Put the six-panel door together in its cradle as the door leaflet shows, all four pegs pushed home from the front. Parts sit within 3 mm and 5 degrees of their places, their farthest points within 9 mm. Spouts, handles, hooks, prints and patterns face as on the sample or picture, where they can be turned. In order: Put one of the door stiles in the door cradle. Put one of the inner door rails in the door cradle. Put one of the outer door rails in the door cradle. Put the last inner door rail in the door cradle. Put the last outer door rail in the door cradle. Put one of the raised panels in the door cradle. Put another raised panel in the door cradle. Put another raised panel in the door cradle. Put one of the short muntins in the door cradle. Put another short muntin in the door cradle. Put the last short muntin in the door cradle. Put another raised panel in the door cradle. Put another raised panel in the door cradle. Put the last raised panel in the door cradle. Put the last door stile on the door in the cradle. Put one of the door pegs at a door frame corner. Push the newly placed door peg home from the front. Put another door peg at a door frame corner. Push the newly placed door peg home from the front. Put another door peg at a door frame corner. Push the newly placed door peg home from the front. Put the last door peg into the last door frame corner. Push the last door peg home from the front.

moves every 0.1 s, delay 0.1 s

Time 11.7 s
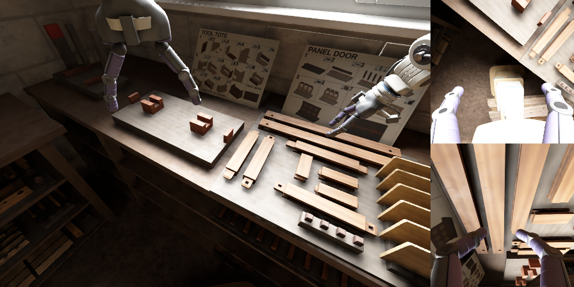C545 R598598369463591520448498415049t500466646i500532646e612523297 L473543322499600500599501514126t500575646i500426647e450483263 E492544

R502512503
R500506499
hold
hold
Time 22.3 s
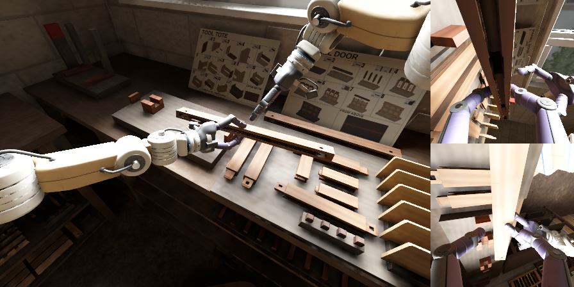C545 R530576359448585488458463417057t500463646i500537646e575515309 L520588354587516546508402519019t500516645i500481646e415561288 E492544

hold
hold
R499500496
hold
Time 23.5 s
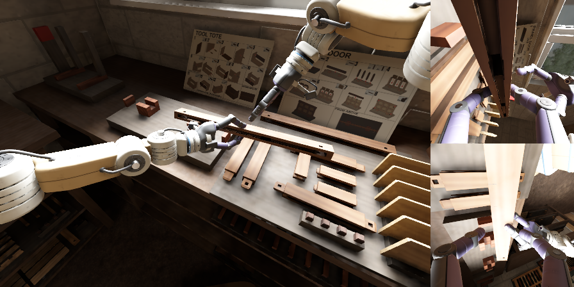C545 R530576359448584489458463417057t500463646i500537646e574515310 L520587354587516546508402519019t500516645i500480646e415561286 E492544

B529537441
B527535444
B522528455
B515518470
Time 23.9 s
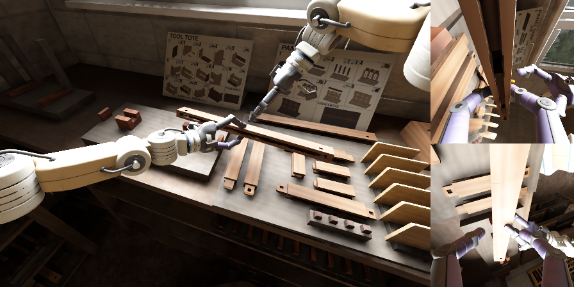C545 R530576359448585488458463417057t500463646i500537646e576515308 L520588354587516546508402519019t500516645i500480646e416561288 E492544

B507509486
B505510487
B511520472
B518531455
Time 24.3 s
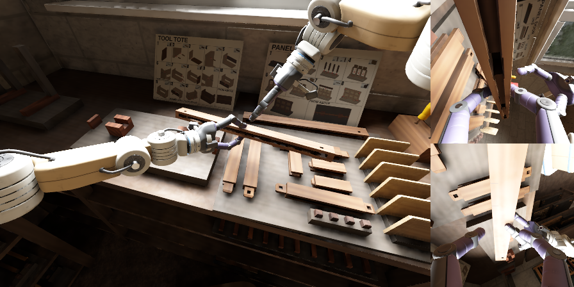C545 R530576358448584488458463417057t500463646i500537646e575515308 L520587354587516546508402519019t500516645i500480646e414561288 E492544

B522539446
B524542442
B523539445
B518530457
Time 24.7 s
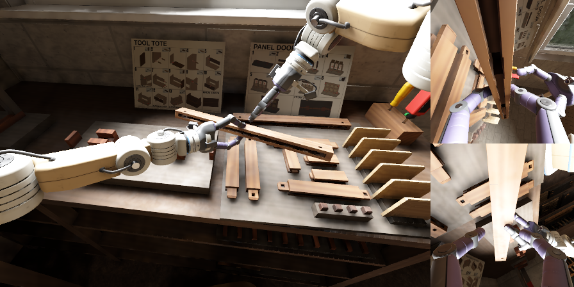C545 R530576359448585488458463417057t500463646i500537646e576515309 L520588354587516546508402519019t500516645i500480646e417561285 E492544

B511519473
hold
hold
hold
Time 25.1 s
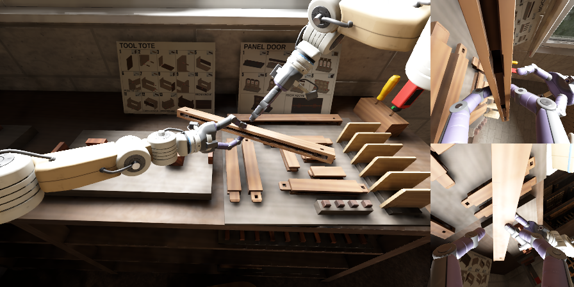C545 R531576358448585488458463417057t500463646i500537646e577515308 L521588354587516546508402519019t500516645i500480646e416561287 E492544

hold
hold
hold
hold
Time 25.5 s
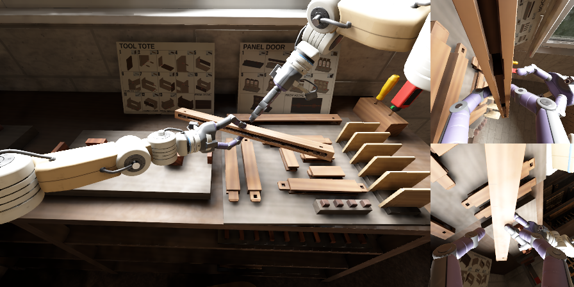C545 R530576359448585488458463417057t500463646i500537646e576515309 L520588354587516546508402519019t500516645i500480646e415561288 E492544

hold
hold
Rt500503500i500497500 L493498498498500501500
Rt500507500i500489499 L484497498496501502500
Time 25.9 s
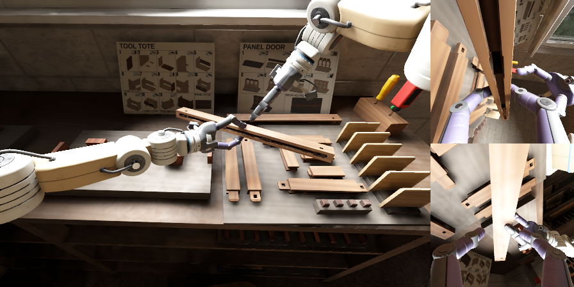C545 R530576359448585488458463417057t500463646i500537646e575515309 L520588354587516546508402519019t500516645i500480646e415561288 E492544

Rt500503500i500497500 L470495497493503504500
Rt500510498i500485497 L459495496490504506500t500470484i500546469
Rt500499501i500503501 L448493496487504507500
Rt500497501i500504501 L440492495484503508500
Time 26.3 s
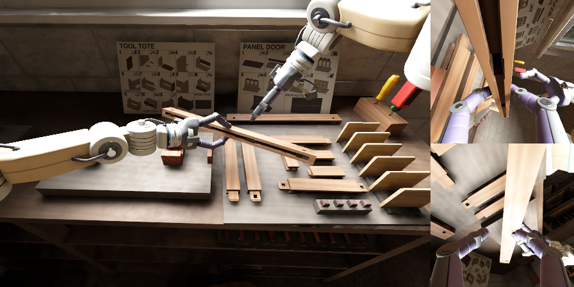C545 R530576359448585488458463417038t500471645i500526645e576515309 L506587353587528540516406531019t500516645i500481646e406554287 E492544

L438493492482501509500
L438493491480499509500
R498502494500503498500 L442493489478495508500
R496504492499507496500 L445493487476491508500
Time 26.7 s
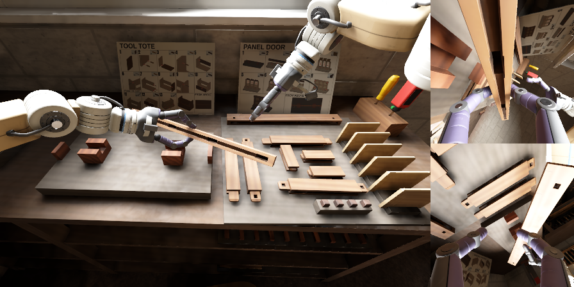C545 R530576359448585489458463417049t500467646i500532647e576515309 L479585350583548529527421555019t500516645i500481646e392541282 E492544

R493508488497512493500e514502499 L448494486476489508500
R490512484497518490500e515500498 L452495486477488508500
R486515481497523487500e507501499 L454495486477487508500
R484518480496527485500e493502502 L453495486477487508500
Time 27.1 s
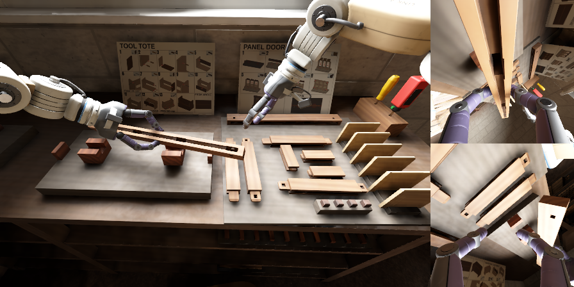C545 R527580355456589494441466427050t500466646i500533647e583515308 L460584345573564523524444580019t500516645i500481646e384531276 E492544

R482519479495528485500e479498503 L454495487478488508500
R482519479495528485500e468494502 L456496490478488508500
R482520479495529484500e458492500 L463498503481489507500
R484520480495528484500e451496499 L473500518485492505500
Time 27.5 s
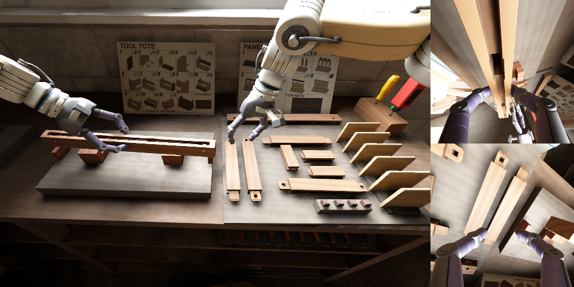C545 R520589347477597502411479460050t500466646i500533647e577514308 L439584340562578512511476596019t500516645i500481646e385523274 E492544

R486520483496524487500e453501498 L487503528492495503500
R490521486496520489500e459509498 L498505530i500546468
R495518490498512493500e473510499 L502508518
R498513495500504498500 L502509505
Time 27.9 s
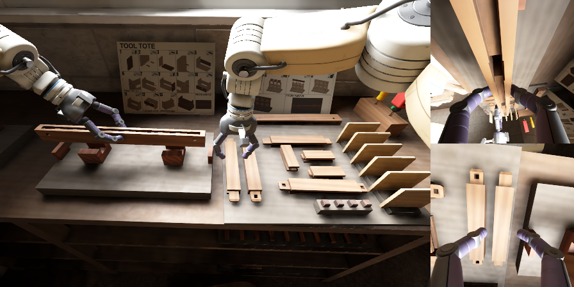C545 R514600339500600500400500498050t500466646i500533647e558514307 L432586351558581505504491599019t500516646i500481646e405522286 E492544

R500507497500501500500 L502506499501500501500
hold
hold
hold
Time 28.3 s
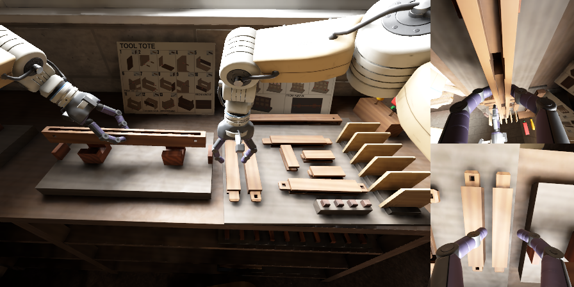C545 R514603339501600500400501500050t500466646i500533647e556516308 L432589353557582506504490599019t500516646i500481646e408525288 E492544

L501498497
hold
R503498500 L502498496
L503498495
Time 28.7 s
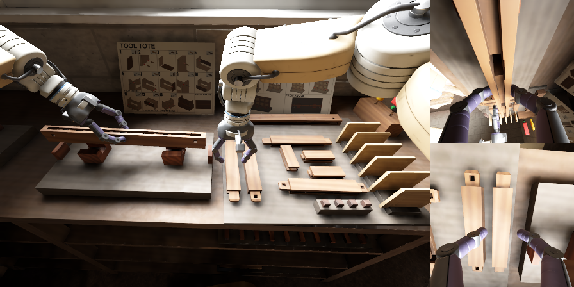C545 R514603339500600500400500500050t500466646i500533647e556516308 L432589352557582506504490599019t500516646i500481646e408525288 E492544

R503499499
R502499499
hold
hold
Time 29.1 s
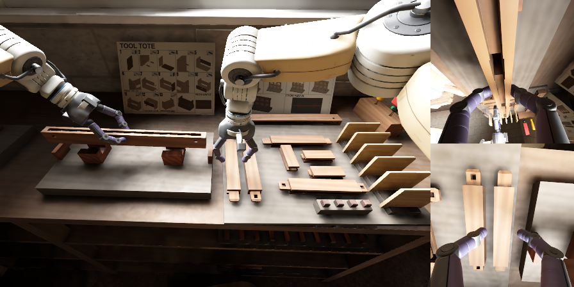C545 R514603340500600500400500500050t500466646i500533647e556516308 L432589352557582506504490599019t500516646i500481646e407525288 E492544

R501506498 L502504495507501498500
R500515498 L502507493513501497500
R499523497 L500505492513501498500
R499526498 L500503493511500499500
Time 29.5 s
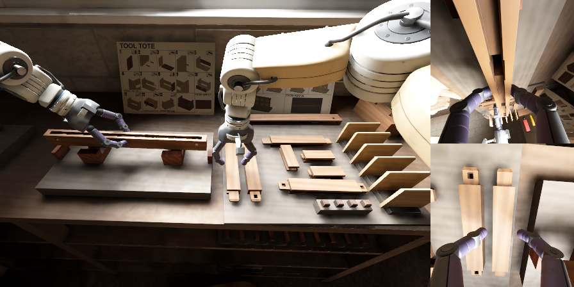C545 R514606339500600499400500500050t500466646i500533647e555518308 L433591351559580513505481598019t500516646i500481646e397527284 E492544

R500523498500500501500 L501502496507500500500
R499516499 L502501497
R500508499
L501498497
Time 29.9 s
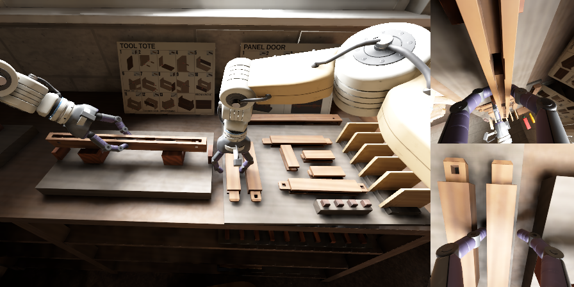C545 R513616339500600499400500500050t500466646i500533647e555525310 L433594350559578521505470595019t500516645i500481646e388530278 E492544

L500498496
L501498495
L501499496498500500500
L501500497495500500500
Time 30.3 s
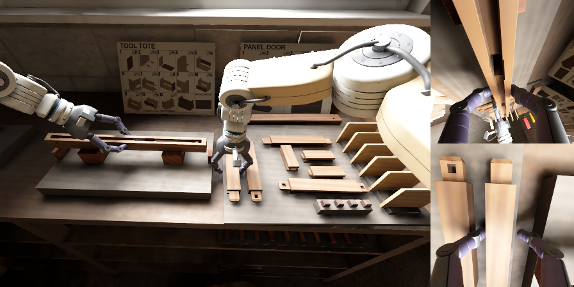C545 R513617339500600499400500500050t500466646i500533647e555525310 L433594350559578521505470595019t500517646i500481646e387531277 E492544

L502502499490500501500
L502503501487500501500
L503502501488500501500
L504500501491500502500
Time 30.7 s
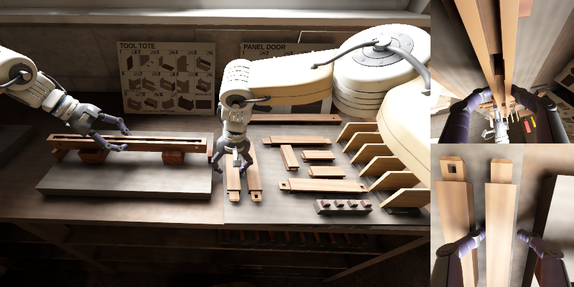C545 R513617339500600499400500500050t500466646i500533647e555525310 L432595351559580510505484599019t500517646i500481646e398529284 E492544

L505498500495500501500
L506497498
L504498497
L502499497
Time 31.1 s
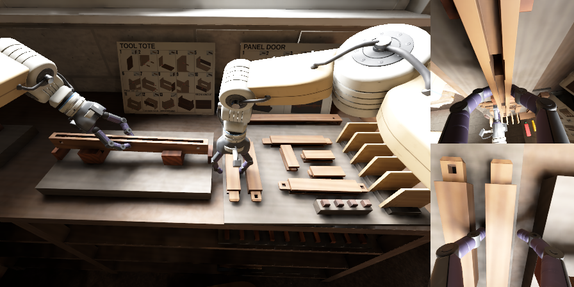C545 R513616339500600500400500500050t500466646i500533647e555525310 L434595352558581505505491599019t500517646i500481646e409530289 E492544

L502502497
L501504497500500499500
L501504497
L500505497
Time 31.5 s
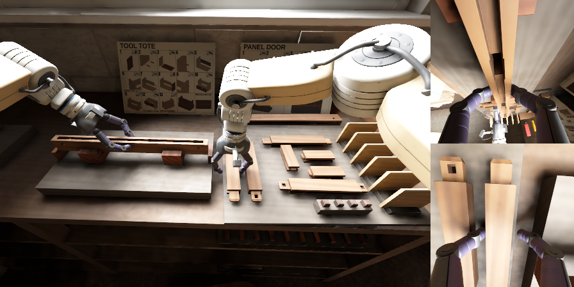C545 R513617339500600499400500500050t500466646i500533647e555525310 L433597352559581504505491599019t500517646i500481646e409531289 E492544

L501503497
L501500497
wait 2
Rt500505500i500495500
hold
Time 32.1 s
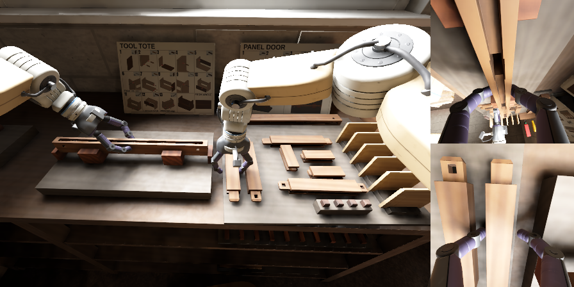C545 R513617339500600499400500500050t500466646i500533647e554525310 L433599352559580505505491599019t500517646i500481646e409532290 E492544

R502499499t500505500i500495500
Rt500499500i500495500
Rt500498500i500495500
Ri500495500
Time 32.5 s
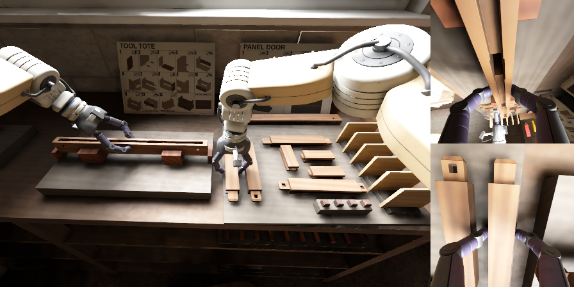C545 R513617340500600499400500500040t500471646i500527647e555525310 L433599352559580505505491599019t500517646i500481646e409532290 E492544

Ri500495500
Rt500505499i500495498
Rt500516496i500480493
Rt500528490i500465482
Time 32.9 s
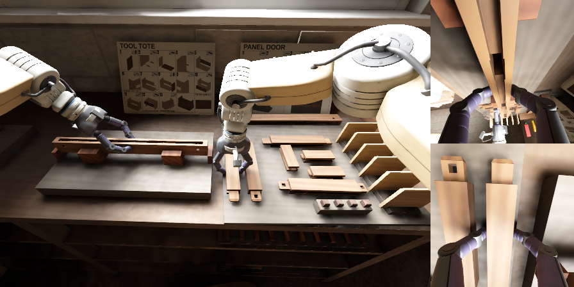C545 R513617339500600499400500500037t500469646i500522647e555525310 L433599352559580505505491599019t500517646i500481646e409532290 E492544

Rt500534485i500457474
Rt500532485
Rt500533485i500456473
R502499498i500456474
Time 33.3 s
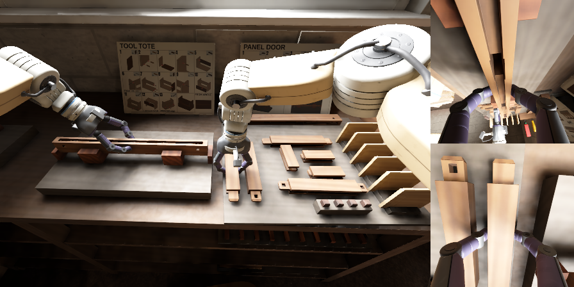C545 R513617340500600499400500500030t500474645i500520645e555525310 L433599352559581505505491599019t500517646i500481646e409532290 E492544

R503499498
R503499498
R503499499
hold
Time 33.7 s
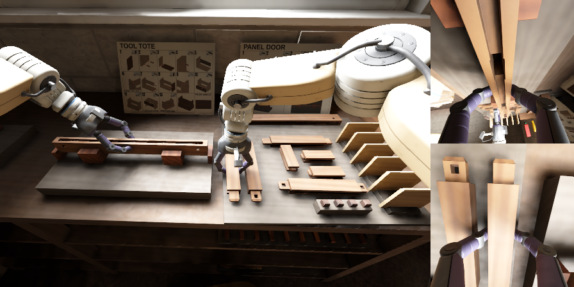C545 R514617339500600499400500500029t500474645i500520645e555525310 L433599352559580505505491599019t500517646i500481646e409532290 E492544

hold
hold
R501493498 L502500497t500484493i500527487
R501485498 Lt500501500i500501500
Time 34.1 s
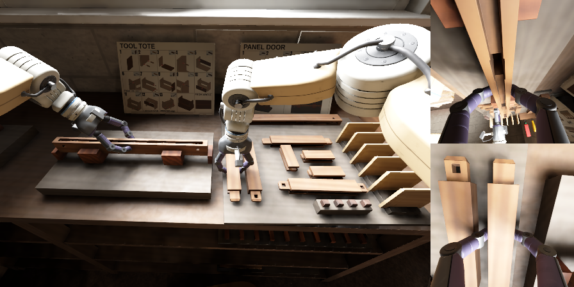C545 R514616339500600499400500500029t500474645i500520645e556525310 L433599352559581505505491599019t500517646i500481646e409532290 E492544

R501473498 L502499497t500502500i500498500
R501465497500499502500 Lt500504500i500496500
R500466493501496510500 Lt500511500i500490500
R498473488501491520500 L501497497t500524500i500476500
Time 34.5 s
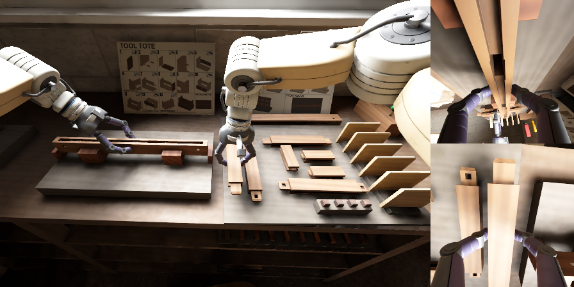C545 R514605339496600500400496499029t500474645i500520645e558519309 L433599352559580504505491599027t500521646i500478646e409533290 E492544

R497481484501488526500e564503500 L498492497t500520500i500481500
R496487483501488528500 L494486496t500511500i500488500
R495489482501487530500 L486477495i500497500
R495490483501486531500 L483471495502502499500
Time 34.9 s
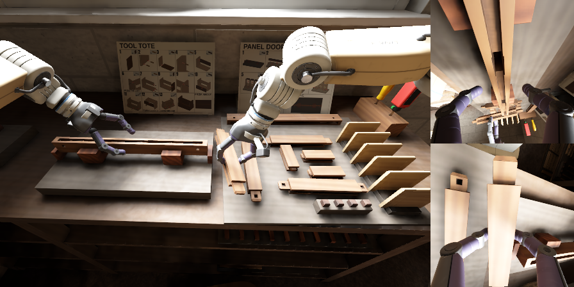C545 R511597332459591498410460482029t500475645i500520645e584519309 L431595352559581504505491599067t500542646i500459646e408531289 E492544

R494491483501487530500 L495475492508507497500
R494491483502487530500 L511482488515514495500
R494491483502486531500 L521485485521519494500
R494491484501487530500e520532488 L526485484524521494500
